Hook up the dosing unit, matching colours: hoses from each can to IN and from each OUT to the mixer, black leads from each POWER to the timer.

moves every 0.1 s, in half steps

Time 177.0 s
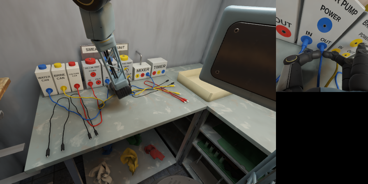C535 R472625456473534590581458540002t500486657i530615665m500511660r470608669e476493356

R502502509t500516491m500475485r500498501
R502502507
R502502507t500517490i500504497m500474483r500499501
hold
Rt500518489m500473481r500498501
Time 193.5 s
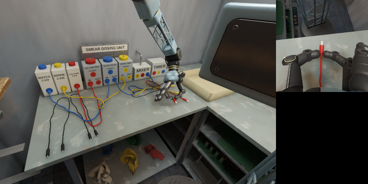C535 R567623405502580440402489482007t500482658i530612668m500513660r470603673e504484395

R441508466499560502500m500489495r500496502
R443504475499560502500t500508496m500488494r500496502
R442500483499560502500m500487493
R438496492499560502500t500509495i500501499m500486493r500499500
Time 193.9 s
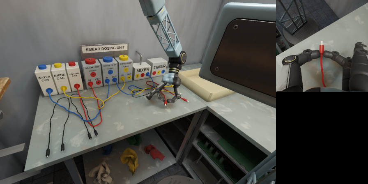C535 R555623401479580444403489521007t500483658i530610669m500513661r470599674e508479399

R437490500499560502500m500486492r500501499
R441488508501560502500t500510494m500485491
R447488518501560502500m500484491
R453488524500560500500t500511493m500483490
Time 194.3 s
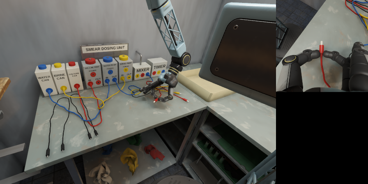C535 R541621404454580462425488565007t500483658i530607671m500513661r470600674e512471402

R460488530500560500500
R468488537502560501500t500512493i500503498m500482489r500498501
R473490542502560501500
R474490545502560501500t500513492i500502498m500481488r500496502
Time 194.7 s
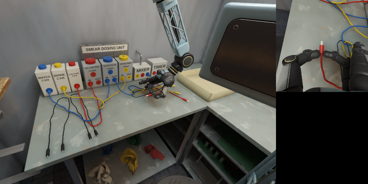C535 R533619413442580486462488592007t500483658i530607671m500513661r470599674e518463405

R474492547502560501500e517470507
R475492551502560501500e506476500
R477492551502560501500
R478494554502560501500i500505497r500498501
